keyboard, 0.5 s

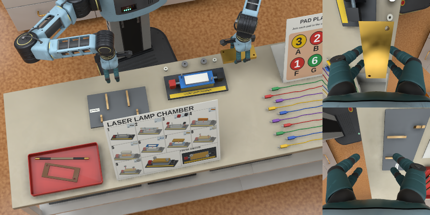R -220 1688 868, 0 100 0, 16 0 -99, 70, tips 19 -43 131, 19 43 131, -19 43 131, -19 -43 131. L 300 1715 958, 0 100 0, -18 0 98, 50, tips 19 33 130, 19 -33 131, -19 -33 131, -19 33 131. Base. Camera 2625, -1 92 39, 100 1 0

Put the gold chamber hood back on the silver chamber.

L> a101 r10 s51 x15
